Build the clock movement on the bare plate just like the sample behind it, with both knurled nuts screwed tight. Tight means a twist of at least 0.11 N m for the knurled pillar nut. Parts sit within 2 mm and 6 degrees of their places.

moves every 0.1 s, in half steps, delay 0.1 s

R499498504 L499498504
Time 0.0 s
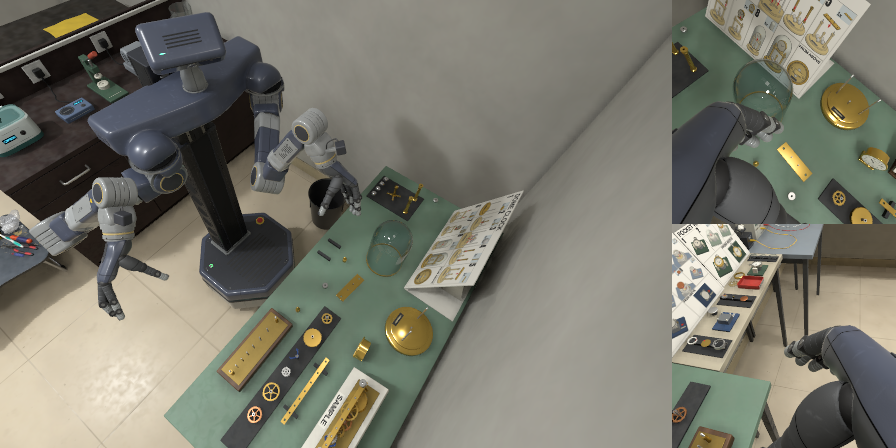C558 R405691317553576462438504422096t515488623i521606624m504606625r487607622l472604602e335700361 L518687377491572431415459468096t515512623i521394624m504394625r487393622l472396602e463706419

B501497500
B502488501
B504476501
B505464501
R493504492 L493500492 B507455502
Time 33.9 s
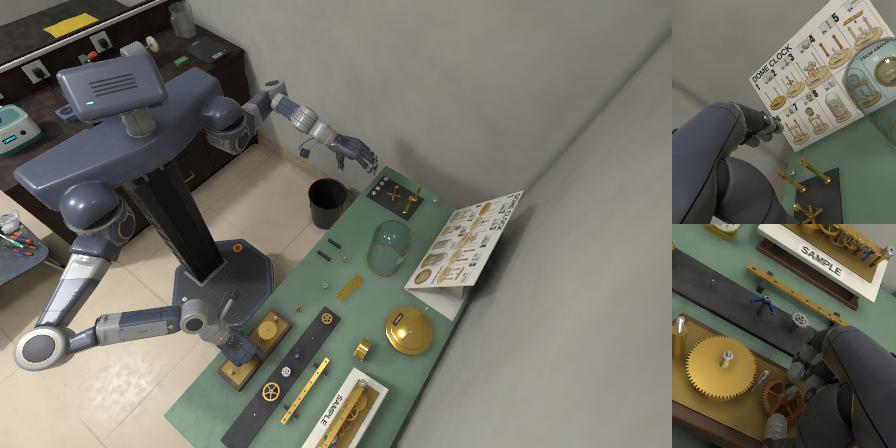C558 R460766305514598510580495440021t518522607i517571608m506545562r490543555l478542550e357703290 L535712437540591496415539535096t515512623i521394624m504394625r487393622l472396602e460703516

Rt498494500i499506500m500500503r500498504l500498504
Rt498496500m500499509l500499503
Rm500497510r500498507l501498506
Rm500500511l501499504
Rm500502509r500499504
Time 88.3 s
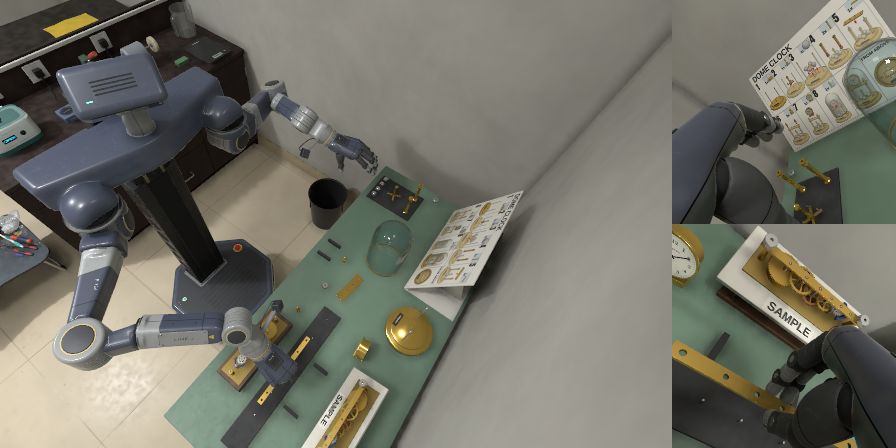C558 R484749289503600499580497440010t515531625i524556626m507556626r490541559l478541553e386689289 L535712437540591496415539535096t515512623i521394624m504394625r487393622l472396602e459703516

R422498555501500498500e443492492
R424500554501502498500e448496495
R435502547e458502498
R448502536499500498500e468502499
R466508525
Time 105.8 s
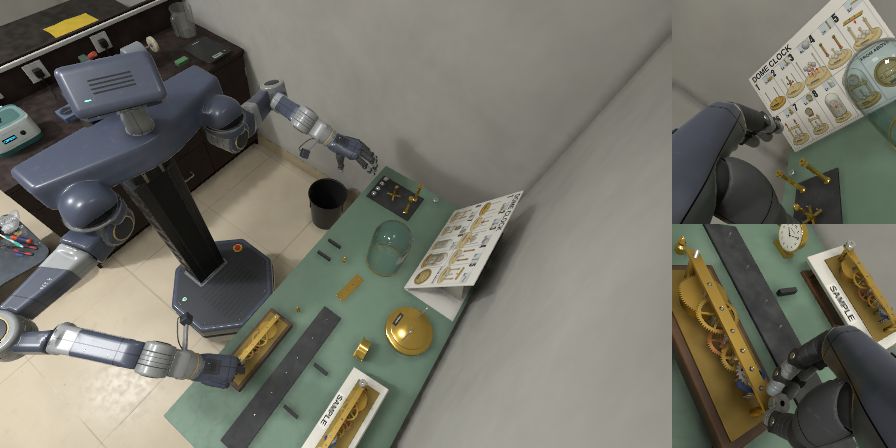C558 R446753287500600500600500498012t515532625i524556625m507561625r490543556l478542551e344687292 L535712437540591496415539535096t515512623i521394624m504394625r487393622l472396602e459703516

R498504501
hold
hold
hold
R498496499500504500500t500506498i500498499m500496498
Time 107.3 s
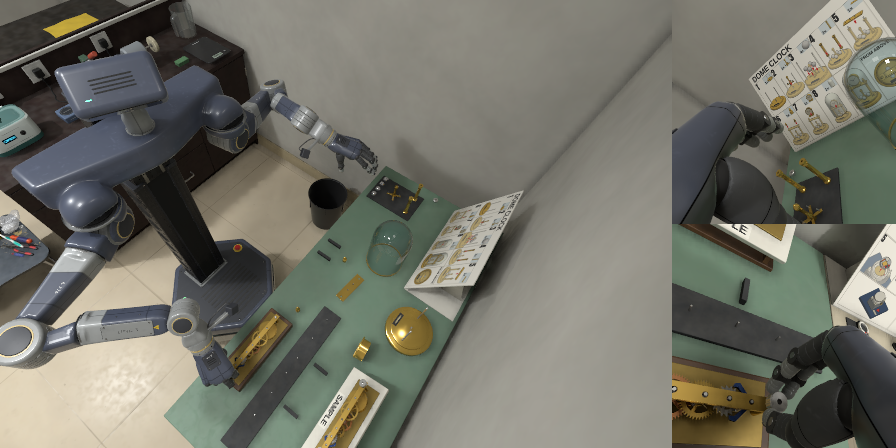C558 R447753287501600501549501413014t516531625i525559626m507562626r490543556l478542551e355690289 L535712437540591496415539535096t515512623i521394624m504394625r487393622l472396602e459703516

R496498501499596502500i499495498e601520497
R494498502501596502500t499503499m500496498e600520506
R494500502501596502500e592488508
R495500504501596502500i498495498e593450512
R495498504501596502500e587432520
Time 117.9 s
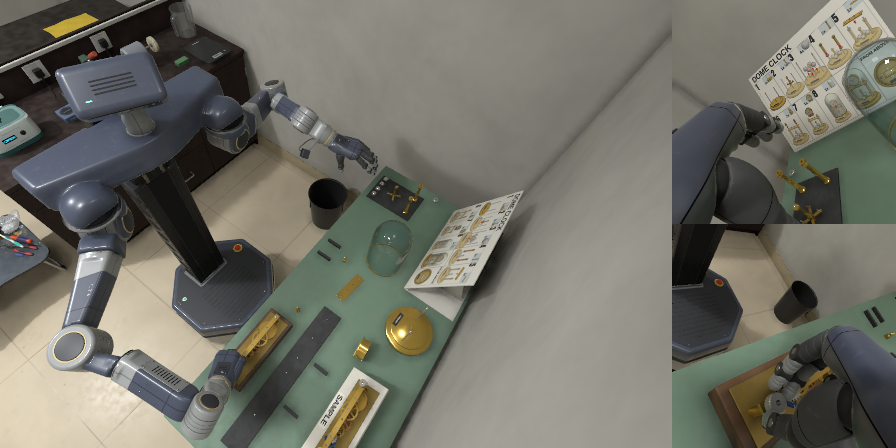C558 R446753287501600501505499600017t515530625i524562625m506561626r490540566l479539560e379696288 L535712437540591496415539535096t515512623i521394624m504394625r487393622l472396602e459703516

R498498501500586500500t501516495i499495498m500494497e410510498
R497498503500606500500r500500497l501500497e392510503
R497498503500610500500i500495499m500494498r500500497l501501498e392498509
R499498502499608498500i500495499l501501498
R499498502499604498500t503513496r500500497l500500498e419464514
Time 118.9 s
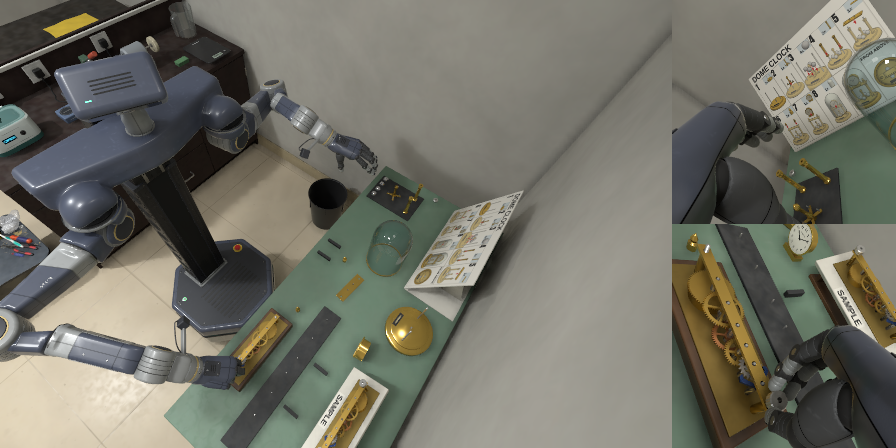C558 R446753287500600500600500493012t515533624i524561625m506561625r490541558l479540553e347676292 L534712437540591496415539535096t515512623i521394624m504394625r487393622l472396602e459702516

R499498502500556500500t502509498m500496499r499501498e515476500
R499498502500556500500t502510497m500495498l500501499
R499498502500562500500t502512496i499495498m500494497r499501499
R498500501500574500500t502513496i499494498m500493497r500501499
R500498500500582500500e554526484
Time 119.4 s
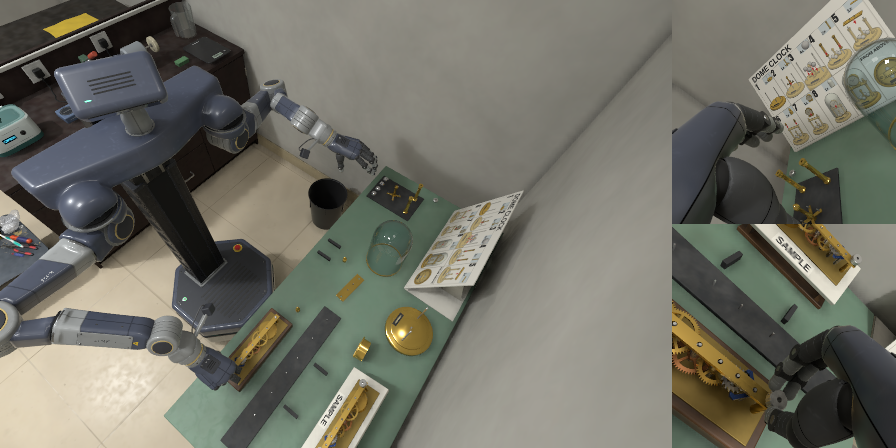C558 R446753287500600500585500447012t515534624i524562625m506561625r490542556l478542551e350673291 L535712437540591496415539535096t515512623i521394624m504394625r487393622l472396602e459703516

R500498500500594500500r500501500e581520484
R500498500500604500500
R499498498498610501500e611526494
R498498499499612502500
R498498499501612502500e598530508
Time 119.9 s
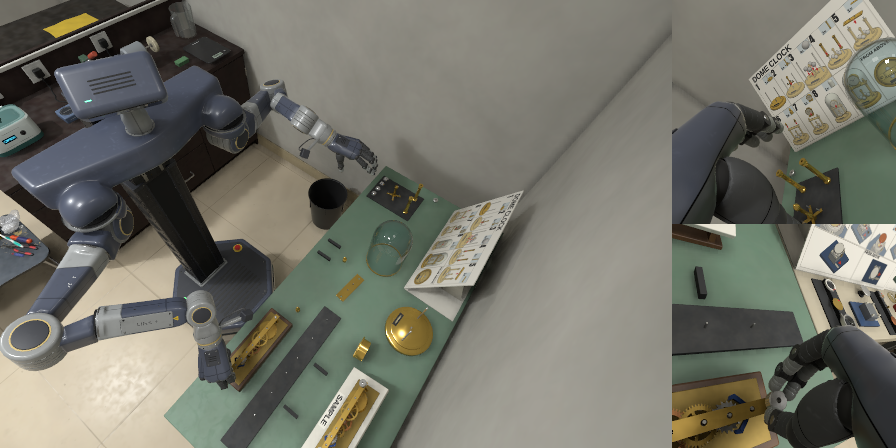C558 R446753287501600500513500401012t515533624i524561625m506560625r490543556l478542551e371680288 L535712437540591496415539535096t515512623i521394624m504394625r487393622l472396602e459703516

R496500499501610502500e595504517
R496500501501610504500e593472526
R496498501501606504500e583454532
R496496501501570502500
Re519490509
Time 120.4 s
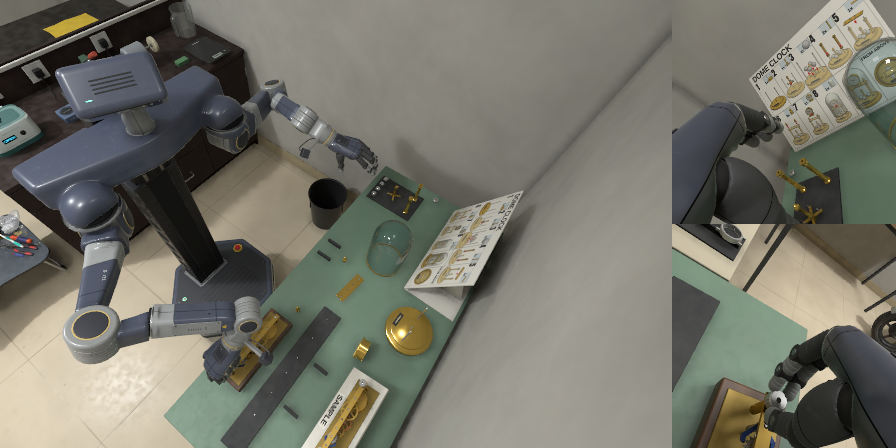C558 R447753287500600500423500437012t515533624i524561625m506560625r490543556l478542551e395678293 L535712437540591496415539535096t515512623i521394624m504394625r487393622l472396602e459703516

R496498499502504499500t502511496i499496498m500496498
Rt502509498i499497499m500497499
Rt502507498
R496498501t500503499i500499500m500499500
R496500501500498500500t499500500i500501500m500501500
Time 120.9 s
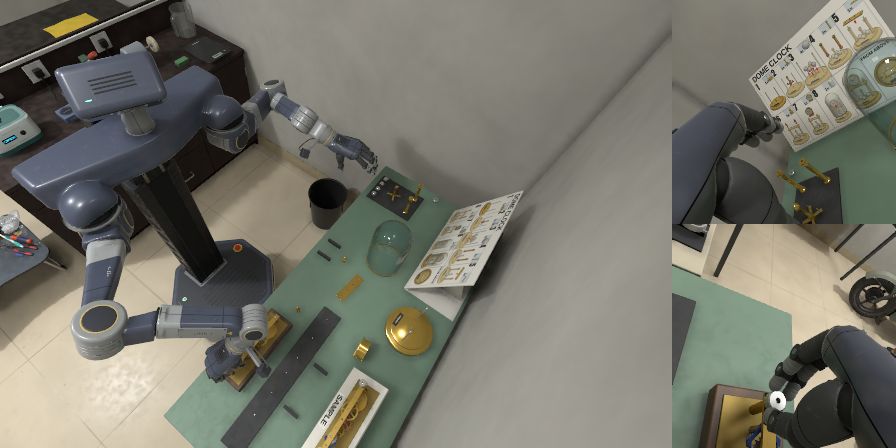C558 R446753287500600500416500446013t516532625i523561625m506560625r490543556l478542551e397677294 L535712437540591496415539535096t515512623i521394624m504394625r487393622l472396602e459703516

R496500501500496500500t499499500i500502500m500502500
R496500501500490500500t500498500i500503500m500503500
R498498499500456500500t500497500i500504500m500504500
R498498499500416500500i500501500e462468493
R498498501500396500500
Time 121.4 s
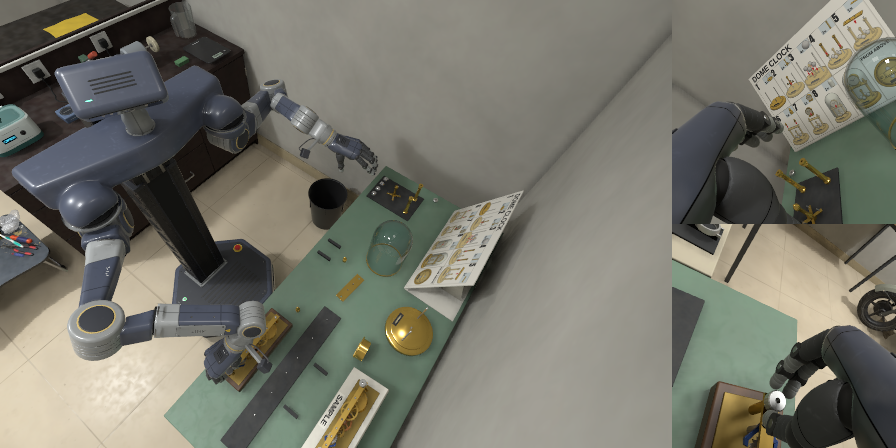C558 R446753287500600500425500434020t516529625i523565625m506564625r490543556l478542551e395675293 L535712437540591496415539535096t515512623i521394624m504394625r487393622l472396602e459703516

R496500501500392500500t500499500i500500501r500498504l500498503
R496500501500392500500i500501500m500501500r500499504e406502480
R498500501501392498500i500501500r500498507l501498506e385524480
R498500501501392498500l501500504e373536488
R498498501499392498500r500500503l500500502
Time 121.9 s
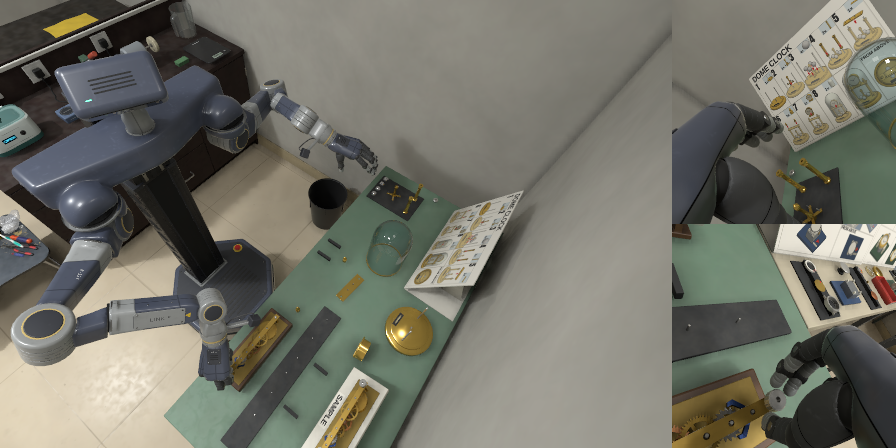C558 R446754287500600500516501401023t515528625i523566625m506566625r490541560l478540554e373672289 L535712437540591496415539535096t515512623i521394624m504394625r487393622l472396602e459702516

R498498501499406498500r500500502l500500502
R500498500499424498500r500500502e439486512
R500498500501432498500e455496511
R499498498502436499500r500500501l500500501e459504508
R499498496501442498500r500500501
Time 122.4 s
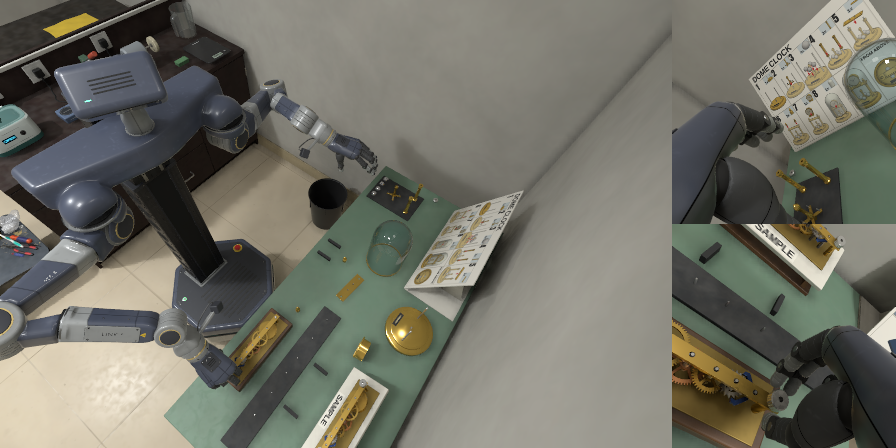C558 R446754287499600500584501445023t515528625i523566625m506566625r490541565l478540558e351673291 L535712437540591496415539535096t515512623i521394624m504394625r487393622l472396602e459702516

R499498496499444498500
R498498499500444500500
R498500501500442500500l501499501
R498500501500436500500
R498500501499434498500
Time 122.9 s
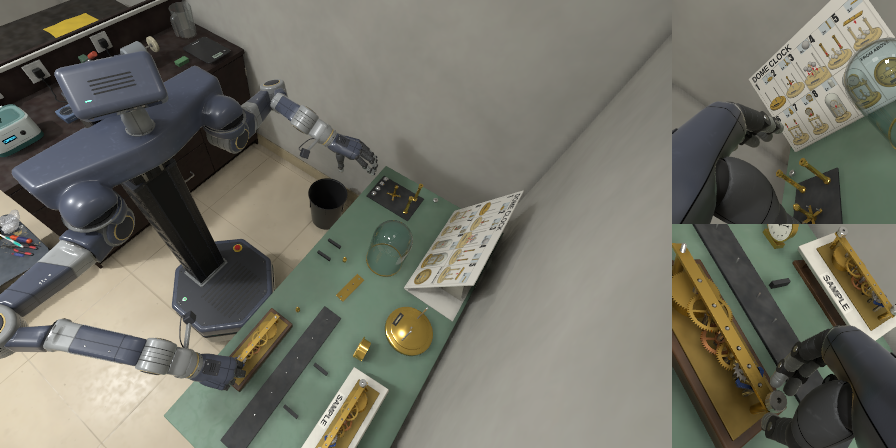C558 R446753287499600500600501502023t515528625i523566625m506566625r490540566l479539559e345685292 L535712437540591496415539535096t515512623i521394624m504394625r487393622l472396602e459703516

R500498500499424498500
R501498502500406500500e561548486
R499500502500394500500
R501500502500390500500e605514487
R498500501498390501500
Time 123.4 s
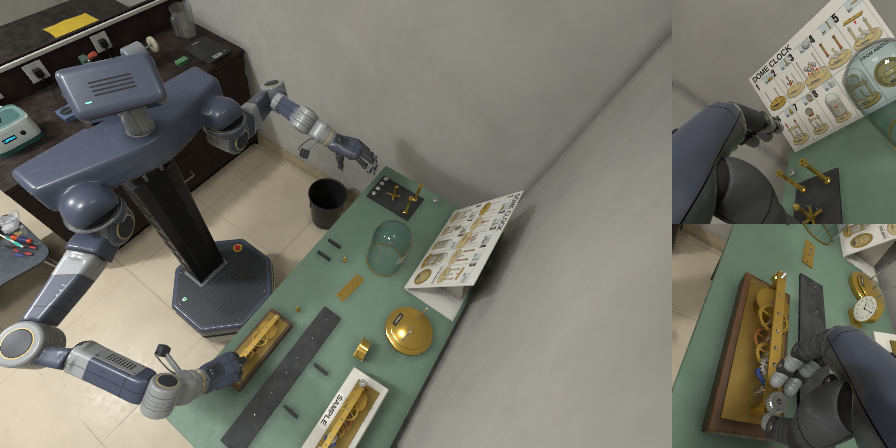C558 R446753287500600500573499568023t515528625i523566625m506566625r490540566l479539560e356697289 L534712437540591496415539535096t515512623i521394624m504394625r487393622l472396602e460703516

R498500501498390501500e619486500
R498500501498414501500
R500496500498458501500e550508506
Re516518504
Rt500506499i500496500m500496500e505518503
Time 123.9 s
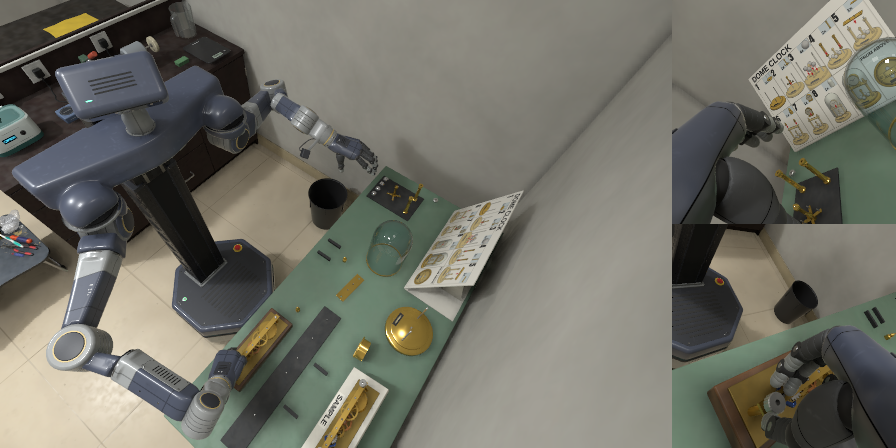C558 R447753287501600501502499600023t515528625i523566625m506566625r490540566l479539560e379697289 L535712437540591496415539535096t515512623i521394624m504394625r487393622l472396602e459702516

R496500501499502502500
R498498501498504501500t500505500i500496500m500496500
R501500502500506500500t500502500i500501500m500501500
R499498502500518500500t500506498i500499499m500499499r500500499l500500499
R498500501500556500500t501511496i499497498m500497498r500500497l500500497
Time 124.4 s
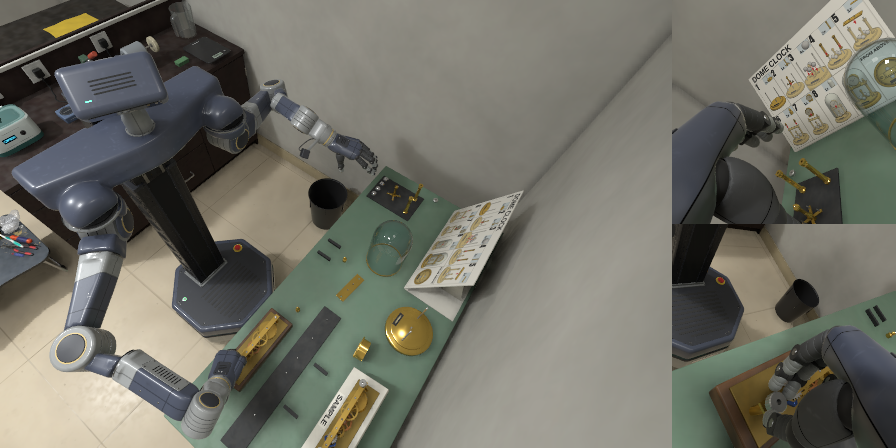C558 R446753287500600500505500600016t515530625i523562625m506562625r490540566l479539560e379699289 L535712437540591496415539535096t515512623i521394624m504394625r487393622l472396602e459703516

R496500501500592500500t501514495i499495498m500495498l501500497
R497498503500608500500r500500497e392524508
R497498503500610500500t502512497i500495499m500496499r500500497l501501497e393510513
R499498502499606498500
R499498502499602498500i499495499m500495498r500500497l500500498e422490517
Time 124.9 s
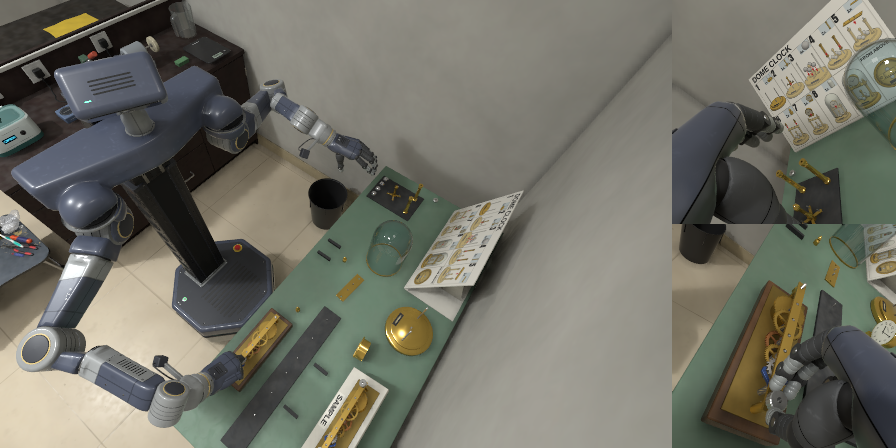C558 R446754286499600500574501567013t514533623i523561624m506562624r490540562l479539556e357704290 L534712437540591496415539535096t515512623i521394624m504394625r487393622l472396602e459703516

R499498504501592498500t503511497r500500497l500500498
R499498504501582498500
R499498502499576498500t503512496i499494498m500494498r500501497l500501498
R499500502500574500500
R499500502500572500500
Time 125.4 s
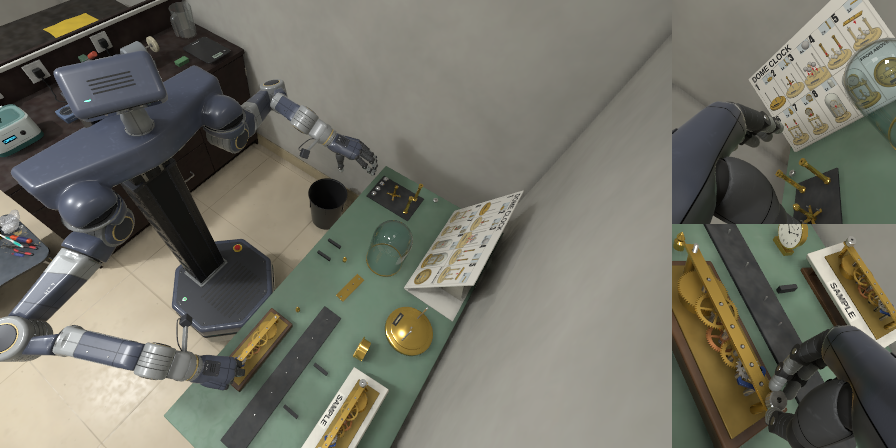C558 R446753287500600500600500491013t514533624i523561625m506562624r490540558l479540553e342698293 L534712437540591496415539535096t515512623i521394624m504394625r487393622l472396602e459702516

R499500502498574501500
R501498502498582501500r499501499l500501499
R501498502500590500500
R500498500500598500500e585522483
R500498500498606501500r500502499
